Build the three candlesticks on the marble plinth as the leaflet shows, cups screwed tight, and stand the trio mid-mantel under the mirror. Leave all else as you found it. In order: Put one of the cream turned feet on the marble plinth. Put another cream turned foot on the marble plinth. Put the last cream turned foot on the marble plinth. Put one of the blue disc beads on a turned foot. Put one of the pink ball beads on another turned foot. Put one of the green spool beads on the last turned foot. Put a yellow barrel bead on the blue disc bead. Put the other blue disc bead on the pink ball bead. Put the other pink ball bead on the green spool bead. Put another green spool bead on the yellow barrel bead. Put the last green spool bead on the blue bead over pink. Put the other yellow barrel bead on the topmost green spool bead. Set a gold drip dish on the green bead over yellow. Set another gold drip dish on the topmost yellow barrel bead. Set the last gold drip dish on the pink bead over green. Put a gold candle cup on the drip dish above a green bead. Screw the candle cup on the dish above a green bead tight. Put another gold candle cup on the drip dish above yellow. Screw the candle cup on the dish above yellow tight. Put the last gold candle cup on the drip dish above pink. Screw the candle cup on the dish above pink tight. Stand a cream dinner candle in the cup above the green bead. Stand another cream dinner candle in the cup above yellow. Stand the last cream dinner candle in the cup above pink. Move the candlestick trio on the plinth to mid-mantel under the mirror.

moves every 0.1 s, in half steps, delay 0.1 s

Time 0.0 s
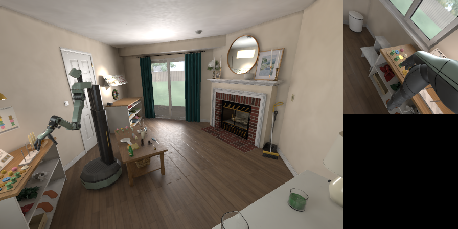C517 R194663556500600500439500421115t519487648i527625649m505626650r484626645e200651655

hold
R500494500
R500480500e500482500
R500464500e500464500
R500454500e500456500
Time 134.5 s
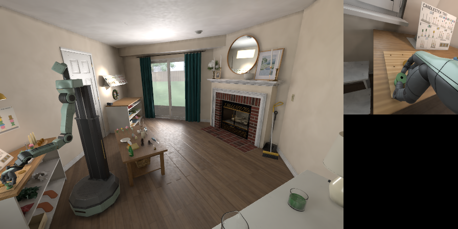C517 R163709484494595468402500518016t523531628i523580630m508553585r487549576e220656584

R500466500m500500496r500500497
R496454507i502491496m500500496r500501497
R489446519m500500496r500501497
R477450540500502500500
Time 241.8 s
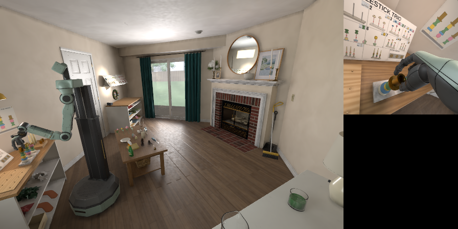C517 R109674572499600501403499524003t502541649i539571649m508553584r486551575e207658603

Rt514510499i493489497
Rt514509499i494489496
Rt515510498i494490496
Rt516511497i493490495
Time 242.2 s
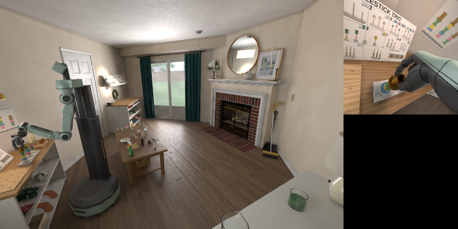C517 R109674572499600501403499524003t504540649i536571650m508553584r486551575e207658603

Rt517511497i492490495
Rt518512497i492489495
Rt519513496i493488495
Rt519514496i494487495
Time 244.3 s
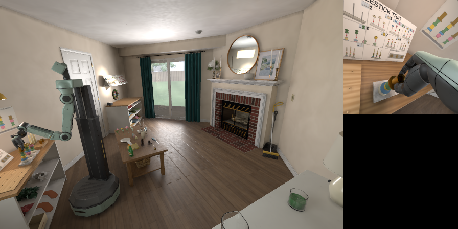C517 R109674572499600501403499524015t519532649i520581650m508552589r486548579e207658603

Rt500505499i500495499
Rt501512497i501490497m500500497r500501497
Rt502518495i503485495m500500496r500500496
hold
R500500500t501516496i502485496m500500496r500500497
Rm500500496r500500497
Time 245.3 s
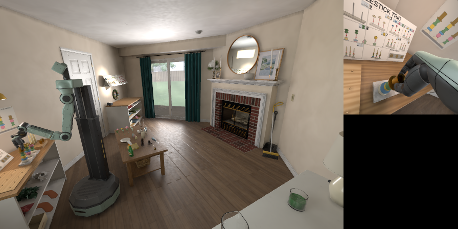C517 R109674572499600501403499524013t520534648i520579650m508553580r486549572e207658603

Rm500501497r500501497
hold
Rm500501498r500501498
hold
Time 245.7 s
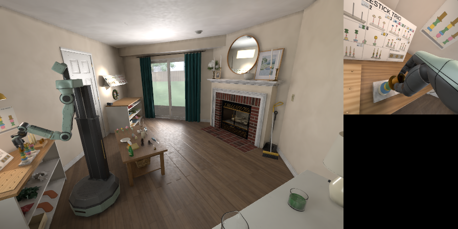C517 R109674572499600501403499524013t520534648i520579650m509554576r486551568e207658603

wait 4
Rt501514497i502487497m500500501r500500501
Rt500500499i500500499m500500502r500499502
Rt499495500i500505500m500500503r500499503
Rt494496500i505504500m500500503
Rt487501500i512499500m500500503r500500502
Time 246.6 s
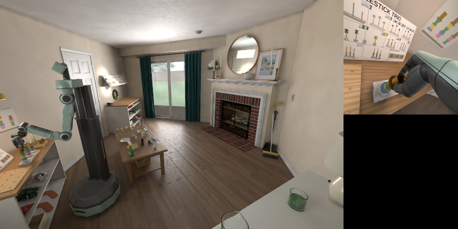C517 R109674572499600501403499524018t519531648i521582650m509554578r486550570e207658603

Rt483507500i517493500r500500502
Rt485509500i514491500m500500502
Rt495510500i505491499r500500502
Rt506513500i497488498m500500502
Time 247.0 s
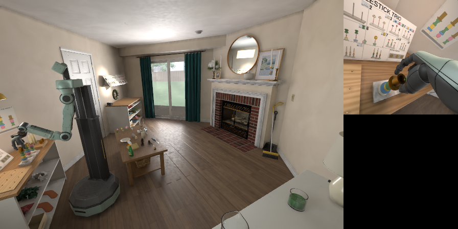C517 R109674572499600501403499524009t499537649i539575650m509554581r486550572e207658603

Rt512515498i492485496
Rt514510499i493489497
Rt514509499r500499501
Rt515509499i494490496
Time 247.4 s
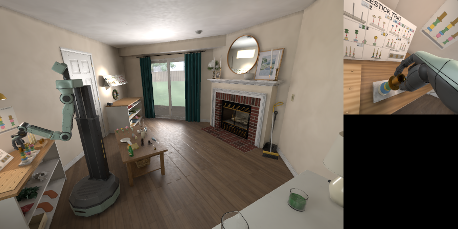C517 R109674572499600501403499524001t502542648i536570650m508554583r486550573e207658603

Rt516510498i493490495m500500501
Rt517510497i492490495
Rt519510497i492490495
Rt520511497i492489496
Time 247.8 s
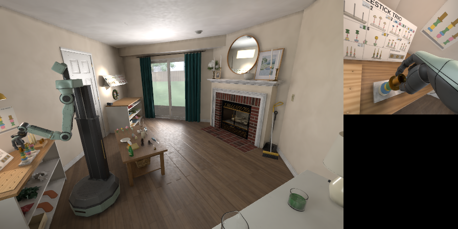C517 R109674572499600501403499523004t502540647i531573649m508554583r486549574e208658603

Rt521513497i493489496
Rt521514497i495488496
Rt517515497i497488496
Rt517508499i498495498
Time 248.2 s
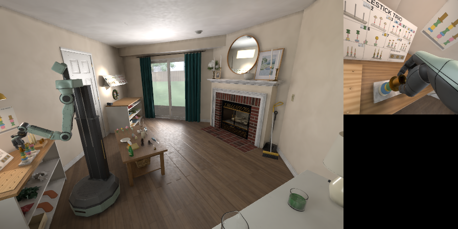C517 R109674572499600501403499523010t507536647i523576650m508554583r486549574e208658603

Rt512497501i498503500
Rt511493501i498507500
Rr500500501
Ri500503500
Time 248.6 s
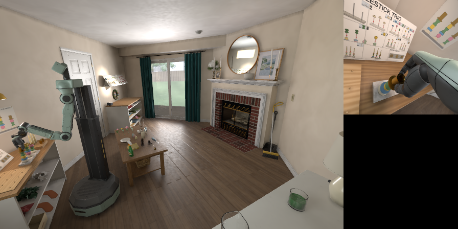C517 R109674572499600501403499524018t518531648i520582650m509554583r486549574e208658603

hold
hold
hold
Ri499500500m500499504r500499503
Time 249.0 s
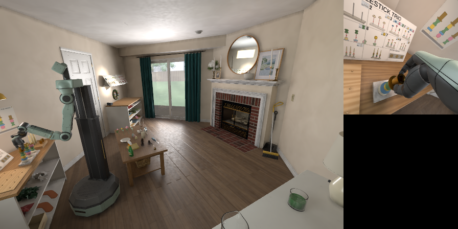C517 R109674572499600501403499524020t519529648i521583650m509554583r486549575e207658603

Rm499498505r500499505
Rt500498500i499501500m499499505
R500496500t500495500i499504500
R500490500
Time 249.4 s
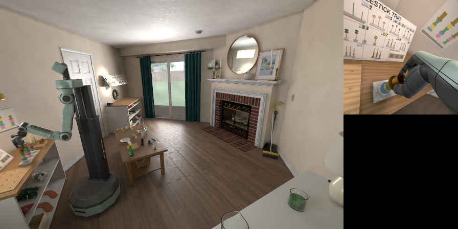C517 R109674572499600501403499524021t519528648i520584650m508552589r486548579e207658603

R500478500i500502500
R500466500i500501500
R496468511
R489476528
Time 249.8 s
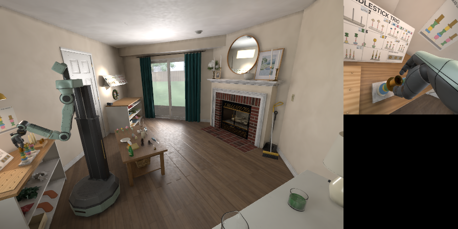C517 R109668572499600501403499524027t519524648i520587650m508552590r486548580e205657602

R479486550
R468494569500498500500
R462500584
R459500592500498500500
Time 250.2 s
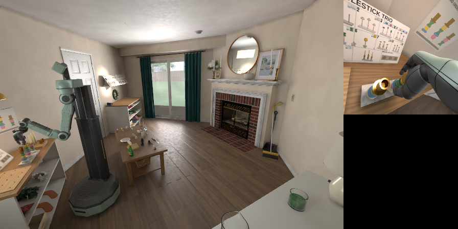C517 R103666585499600501403499523027t519524648i520588650m508552590r486548580e202657604

R458500594500498500500
R458498594
R458500594502498501500
R458502594
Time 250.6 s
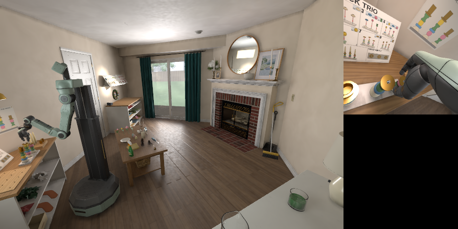C517 R094666605500600500402500522027t519524648i520588650m508552590r486548580e197655610

R458506594
R459512592500498500500
R460518590
R460524590
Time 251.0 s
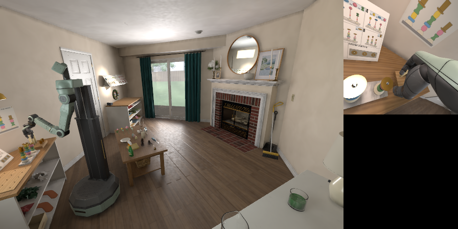C517 R085668626501600500402501520027t519524648i520588650m508552590r486549580e190653617

R461532588501498503500
R461540586
R463546582
R464548581
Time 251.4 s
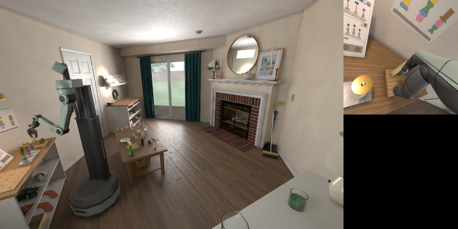C517 R076675646500600500402500519027t519524648i520588650m508552590r486549580e185650624

R464550581502498501500
R465550579
R470552566
R478554547501500503500
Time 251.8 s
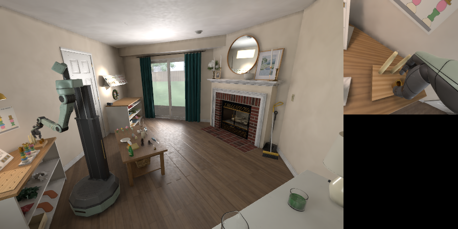C517 R068687663501600500402501518027t519524648i520588650m508552590r486549580e178645632

R487546527
R495532509
R501520498
hold
